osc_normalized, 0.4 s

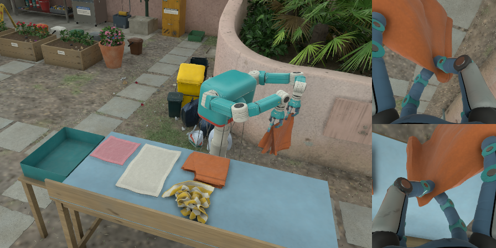R 488 -111 1115, -1 2 -100, 100 0 -1, 2, tips 0 -8 120, 76 0 122, 0 8 119, -75 0 122. L 494 104 1119, -1 1 -100, -100 -1 1, 2, tips 0 7 122, 76 0 121, 0 -8 120, -75 0 122. Base. Camera 1117 -1650 2095, -57 62 -54, 72 70 5

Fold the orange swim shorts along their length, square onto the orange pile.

[-0.079, 0.018, 0.035, -0.006, -0.018, 0.000, 1.00, 0.000, 0.000, 0.000, 0.000, 0.000, 0.000, 0.000, 0.000, 0.000, 0.000, 0.000, 0.000, -0.083, 0.020, 0.026, -0.005, -0.015, -0.014, 1.00, 0.000, 0.000, 0.000, 0.000, 0.000, 0.000, 0.000, 0.000, 0.000, 0.000, 0.000, 0.000, -0.025, -0.028, -0.287]
